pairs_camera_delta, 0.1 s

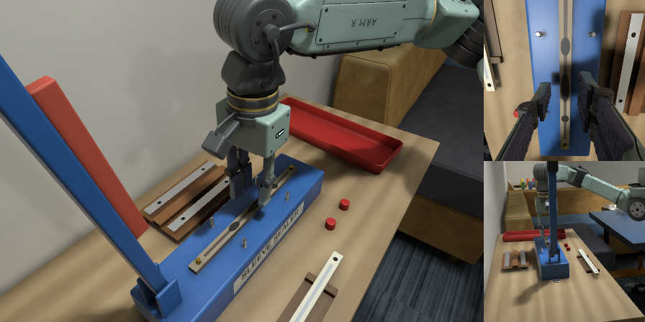R 17 43 494, 2 78 63, -79 -38 49, 32. Base. Camera 461, -2 -77 -63

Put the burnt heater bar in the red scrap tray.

position x=-1 y=+4 z=+4 rotation rx=+0.1 ry=-0.5 rz=+0.3 | base forward=+0 left=+0 turn_left=+0.0
